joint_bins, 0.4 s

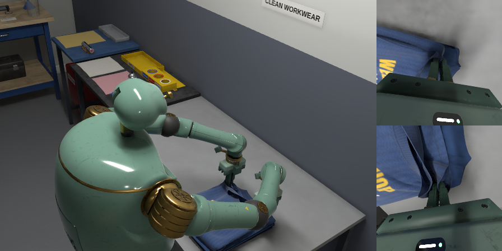R joints 64 8 -68 49 91 -103 -21, 551 -108 76, -6 0 -100, 100 0 -6, 4. L joints 72 10 -86 48 103 -93 -23, 555 113 78, -6 0 -100, 100 0 -6, 6. Torso joints 405. Base. Camera -314 -823 1194, 47 69 -55, 83 -55 3

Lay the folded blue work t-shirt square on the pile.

129 121 128 111 124 136 117 0 127 121 130 112 126 132 117 15 128 128 128 128
